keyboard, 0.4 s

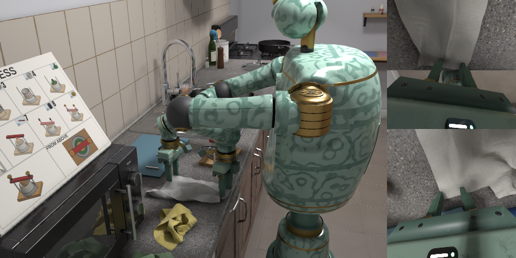R -105 707 1228, 1 100 -1, -45 0 -89, 40. L 87 708 1121, -1 100 0, 51 0 86, 40. Base. Camera 726, -1 39 92, 100 4 0

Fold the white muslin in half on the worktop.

R> f6 L> f5
